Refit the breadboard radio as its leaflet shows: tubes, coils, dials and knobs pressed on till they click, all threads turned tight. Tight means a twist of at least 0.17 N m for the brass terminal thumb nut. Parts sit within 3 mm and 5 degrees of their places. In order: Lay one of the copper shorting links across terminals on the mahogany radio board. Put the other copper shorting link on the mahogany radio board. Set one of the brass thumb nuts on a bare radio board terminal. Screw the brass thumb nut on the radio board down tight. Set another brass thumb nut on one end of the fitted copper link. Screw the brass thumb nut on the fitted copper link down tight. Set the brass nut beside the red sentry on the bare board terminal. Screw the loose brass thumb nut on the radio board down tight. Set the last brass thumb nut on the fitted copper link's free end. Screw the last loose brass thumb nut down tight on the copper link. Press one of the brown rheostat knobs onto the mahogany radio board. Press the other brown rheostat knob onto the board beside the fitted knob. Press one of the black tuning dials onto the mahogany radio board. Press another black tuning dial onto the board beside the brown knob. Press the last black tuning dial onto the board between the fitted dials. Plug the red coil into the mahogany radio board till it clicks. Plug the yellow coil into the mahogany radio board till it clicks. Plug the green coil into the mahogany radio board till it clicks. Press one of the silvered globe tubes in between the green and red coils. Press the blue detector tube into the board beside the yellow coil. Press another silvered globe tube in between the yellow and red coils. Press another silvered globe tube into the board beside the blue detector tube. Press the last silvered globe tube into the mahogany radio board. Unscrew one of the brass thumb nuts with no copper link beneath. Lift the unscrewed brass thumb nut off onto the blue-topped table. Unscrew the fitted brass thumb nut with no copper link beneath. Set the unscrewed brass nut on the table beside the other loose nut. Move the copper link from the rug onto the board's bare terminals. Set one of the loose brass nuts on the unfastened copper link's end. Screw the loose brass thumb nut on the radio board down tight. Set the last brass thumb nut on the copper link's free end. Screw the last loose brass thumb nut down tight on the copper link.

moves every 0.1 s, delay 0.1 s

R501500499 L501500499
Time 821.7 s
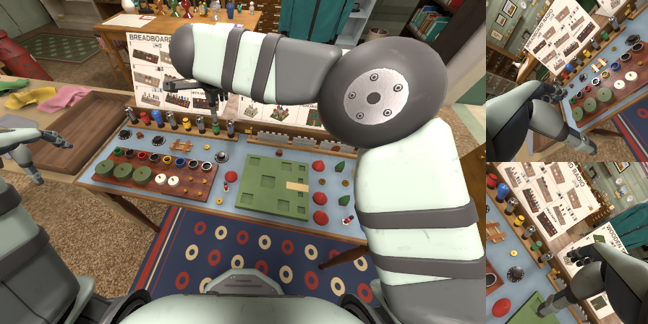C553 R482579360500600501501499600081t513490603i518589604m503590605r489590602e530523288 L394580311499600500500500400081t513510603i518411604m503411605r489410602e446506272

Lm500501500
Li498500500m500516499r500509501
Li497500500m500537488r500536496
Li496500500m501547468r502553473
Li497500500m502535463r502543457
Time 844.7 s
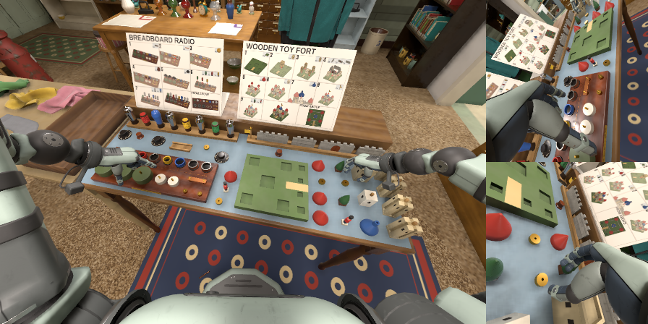C553 R601639343499600500445499583036t513515605i520563605m505563605r491534556e624562261 L420610324500600501424501435061t512511603i513411604m505464562r491466555e432517286

L465483494500479500500
L471490496500483500500
L477495497500487500500
L487499497500493501500
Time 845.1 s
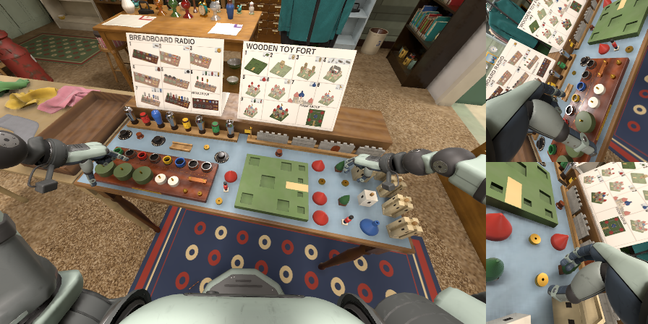C553 R601639343500600501445499583036t513515605i520563606m505564605r491534556e624562261 L407604322500600500446500416061t512511603i513411604m505464562r491466555e428512278

hold
L500501499
L500501500500500500500
hold
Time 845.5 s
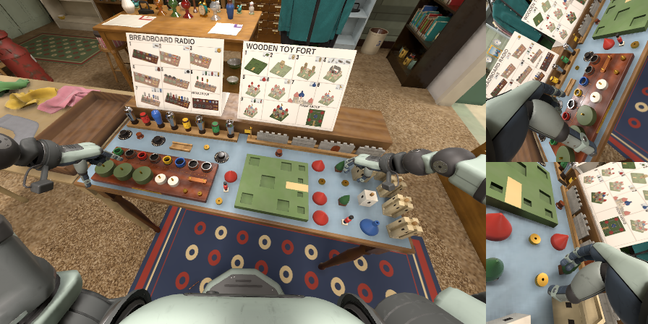C553 R601639343499600501445499583036t513515605i520563606m505564605r491534556e624562261 L404604321499600500449500414061t512511603i513411604m505464562r491466555e428512277

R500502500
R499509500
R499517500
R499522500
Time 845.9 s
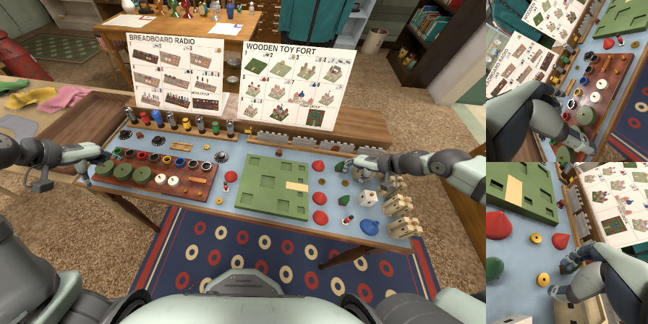C553 R601642343499600500445499583036t513515605i520563606m505564605r491534556e624563262 L404604321499600500449500414061t512511603i513411604m505464562r491466555e428512277

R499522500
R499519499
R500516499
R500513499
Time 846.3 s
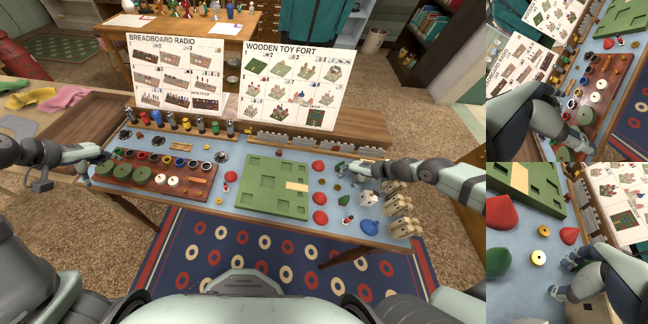C553 R601650343500600500445500584036t513515605i520563606m505564605r491534556e623565265 L404604321499600500449500414061t512511603i513411604m505464562r491466555e428512277

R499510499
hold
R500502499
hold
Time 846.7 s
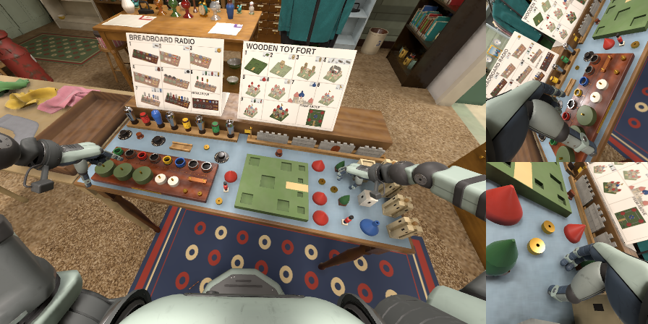C553 R601653343500600500445499584036t513515605i520563606m505564605r491534556e622566267 L404604321499600500449500414061t512511603i513411604m505464562r491466555e428512277

hold
R500489499
R500477499
R499467499
R499465499
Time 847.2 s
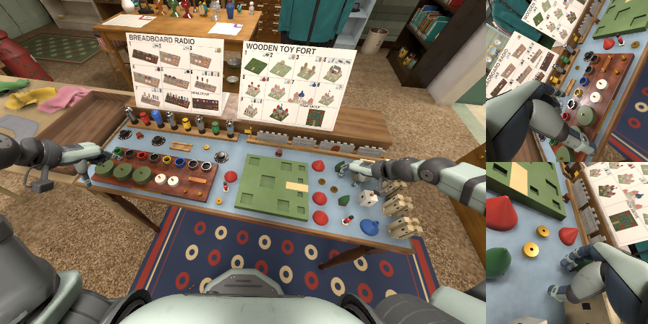C553 R601647343499600501445499584036t513515605i520563606m505564605r491534556e623564265 L404604321499600500449500414061t512511603i513411604m505464562r491466555e428512277

R500476499
hold
hold
R500501500500500499500
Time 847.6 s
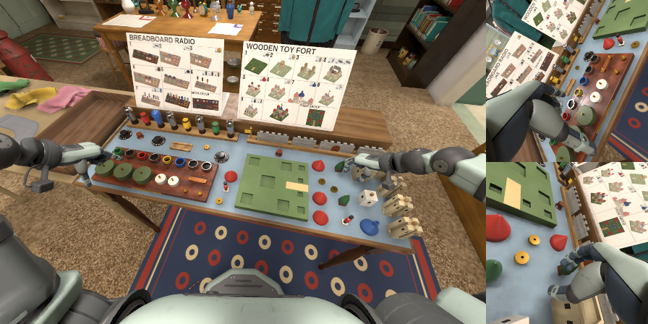C553 R601639343499600501445499583036t513515605i520563606m505564605r491534556e624562261 L405604321499600500449500414061t512511603i513411604m505464562r491466555e428512277

hold
R499500499
R499500498500498500500
R496499497500491500500e499501503
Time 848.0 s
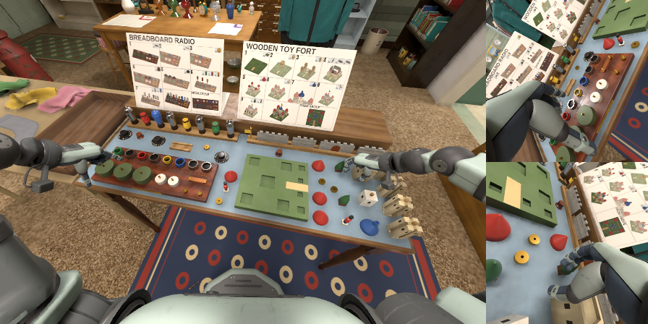C553 R601639343500600501445500583036t513515605i520563606m505564605r491534556e623561262 L404604321499600500449500414061t512511603i513411604m505464562r491466555e428512277

R492498496500482500500
R488496494500473501500
R485496491500466501500
R482495490500461500500
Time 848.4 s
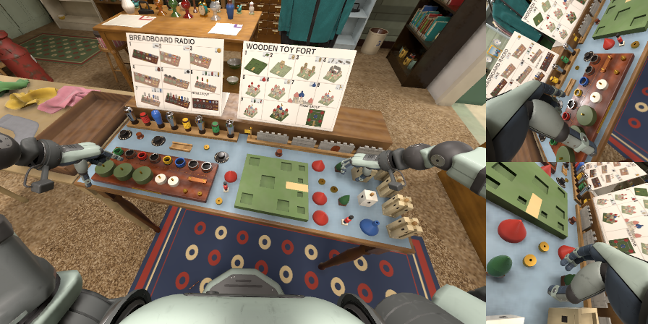C553 R597638341500600501422499563036t513515605i520563606m505564605r491534556e622560264 L404604321499600500449500414061t512511603i513411604m505464562r491466555e428512277

R481496490499459500500
R482497491499462500500
R485500491500467500500
R490505493500477500500
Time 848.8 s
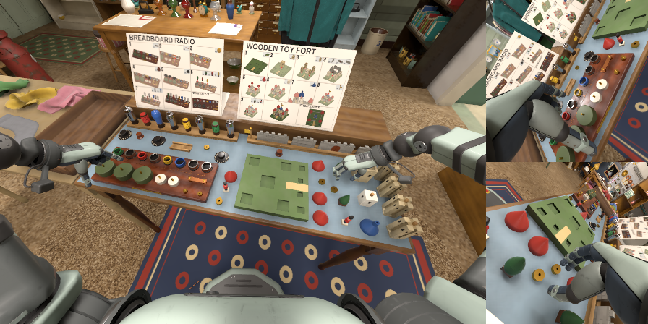C553 R589636337500600500400500506036t513515605i520563606m505564605r491534556e613553279 L405604321499600500449500414061t512511603i513411604m505464562r491466555e428512277

R495509496500487500500
R498508498
R500504499500499500500
hold
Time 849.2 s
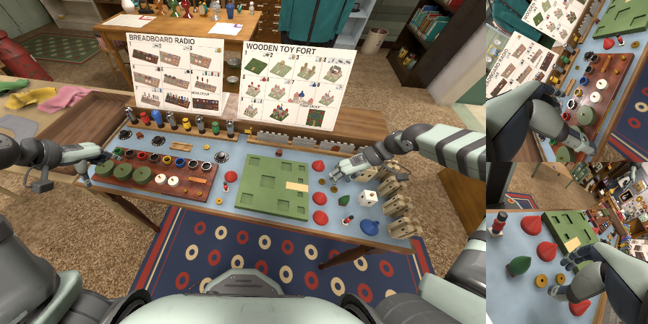C553 R588639336500600500400500494036t513515605i520563606m505564605r491534556e610553282 L405604321499600500449500414061t512511603i513411604m505464562r491466555e428512277

hold
hold
R499510500
R499520500
R499524499
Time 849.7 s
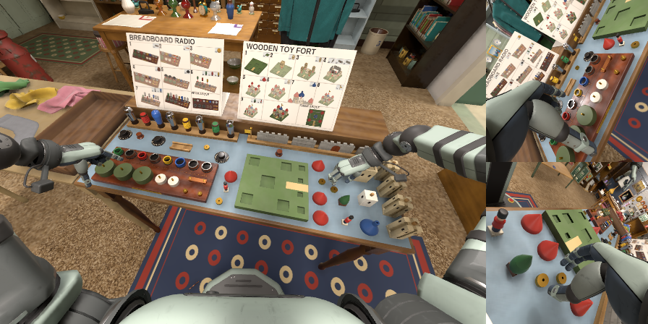C553 R588641336500600500400500494036t513515605i520563606m505564605r491534556e610554283 L405604321499600500449500414061t512511603i513411604m505464562r491466555e428512277

R499523499
R499520499
R499517499
R500513500
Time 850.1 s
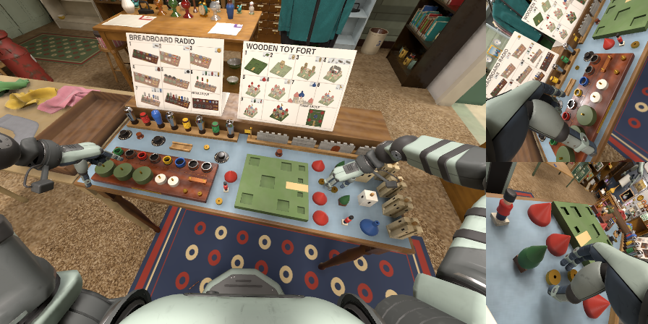C553 R587650336500600500400500494036t513515605i520563606m505564605r491534556e609559285 L404604321499600500449500414061t512511603i513411604m505464562r491466555e428512277

R500510499
R500506499
hold
hold
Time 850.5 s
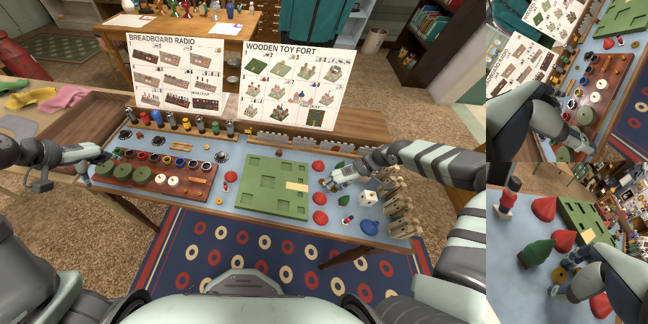C553 R587654336500600500400500494036t513515605i520563606m505564605r491534556e609562286 L405604321499600500449500414061t512511603i513411604m505464562r491466555e428512277

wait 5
R500500498500501501500t500504500i500496500m500497500
Rt500508500i500492500m500493500
Rt500510500i500490500m500490500
R500500499i500494500m500489500
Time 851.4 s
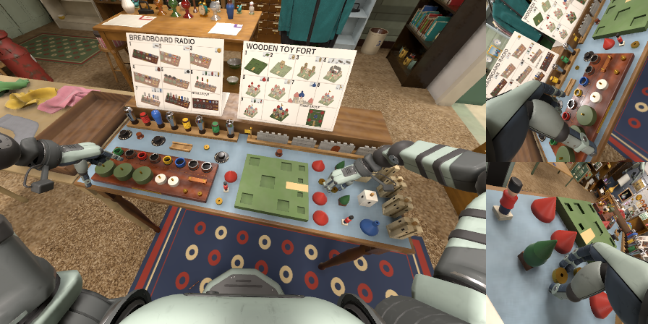C553 R587654336499600500400499495026t513520605i520558606m505560605r491534556e609562286 L404604321499600500449500414061t512511603i513411604m505464562r491466555e428512277

Ri500494500m500495500
Rt500501499i500497499m500500499
Rt501508497i500495498m500498498r500500499
Rt501515496i499494498m500495498r500500497
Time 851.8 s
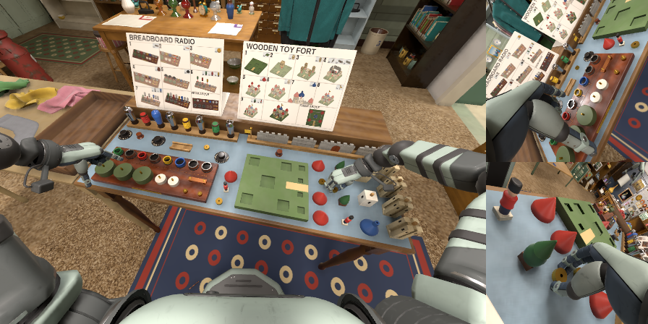C553 R588653336499600500400499495020t512521605i520554606m505555605r491534556e609562286 L405604321499600500449500414061t512511603i513411604m505464562r491466555e428512277

Rt501515496i499493498
R500499499t501511497i499494498
R499491499r500500498
R498482499r500500498e502491495
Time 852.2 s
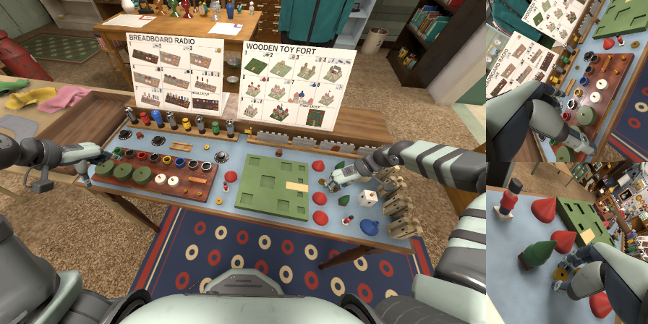C553 R588653336499600500400499495018t512524604i520554605m506555605r491534553e609562286 L404604321499600500449500414061t512511603i513411604m505464562r491466555e428512277

R496473495t502511497r500500498e508485487
R494467488500502500500t502512497r500500498
R490465480500503500500i499493498r500500498
R486468473500503500500t502514496m499494497r500501498
